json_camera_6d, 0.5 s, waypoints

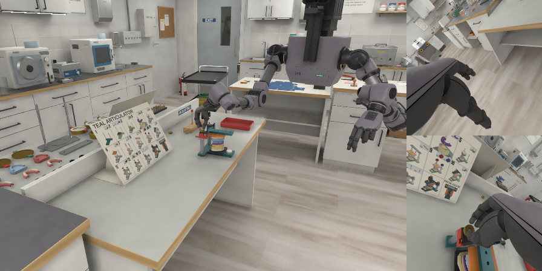R -7 -50 1411, -1 92 38, -68 -29 68, 16, tips 15 33 123, 22 64 125, 5 64 124, -11 41 62, -27 38 56. L 620 34 1089, 0 93 37, 76 -24 60, 96, tips 15 10 124, 26 -103 125, 5 -104 125, -11 -40 66, -27 -37 59. Base. Camera 650, 0 -93 -37
{"right": {"position": [-0.007, -0.050, 1.411], "rotation": [-0.736, 0.249, -0.629, -0.677, -0.287, 0.678], "gripper": 0.016, "thumb": [0.015, 0.033, 0.123], "index": [0.022, 0.064, 0.125], "middle": [0.005, 0.064, 0.124], "ring": [-0.011, 0.041, 0.062], "little": [-0.027, 0.038, 0.056]}, "left": {"position": [0.620, 0.034, 1.089], "rotation": [-0.649, -0.283, 0.706, 0.761, -0.236, 0.605], "gripper": 0.096, "thumb": [0.015, 0.010, 0.124], "index": [0.026, -0.103, 0.125], "middle": [0.005, -0.104, 0.125], "ring": [-0.011, -0.040, 0.066], "little": [-0.027, -0.037, 0.059]}, "base": [0.000, 0.000, 0.000]}

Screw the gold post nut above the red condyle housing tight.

{"right": {"position": [-0.005, -0.050, 1.412], "rotation": [0.193, 0.362, -0.912, -0.981, 0.058, -0.185], "gripper": 0.024, "thumb": [0.015, 0.028, 0.124], "index": [0.023, 0.066, 0.125], "middle": [0.005, 0.066, 0.125], "ring": [-0.012, 0.040, 0.065], "little": [-0.027, 0.038, 0.060]}, "left": {"position": [0.620, 0.035, 1.090], "rotation": [-0.649, -0.283, 0.706, 0.761, -0.237, 0.604], "gripper": 0.096, "thumb": [0.015, 0.010, 0.124], "index": [0.026, -0.103, 0.125], "middle": [0.005, -0.105, 0.125], "ring": [-0.011, -0.040, 0.066], "little": [-0.027, -0.038, 0.059]}, "base": [0.000, 0.000, 0.000]}
